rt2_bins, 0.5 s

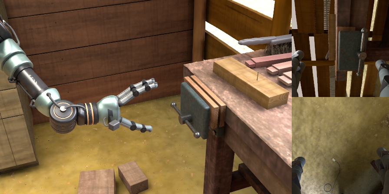R 657 -237 870, 0 0 -100, 0 100 0, 126, tips 0 -75 146, 12 74 147, -12 74 147. L 336 574 751, 62 78 -10, -8 -6 -99, 126, tips 0 75 145, 12 -74 147, -12 -74 147. Camera 788 -84 1257, -49 70 -51, 83 55 -4

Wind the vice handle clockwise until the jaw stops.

0 128 128 110 128 128 128 0 128 128 128 128 128 128 128 128 128 128 128 109 128 128 128 0 128 128 128 128 128 128 128 128 128
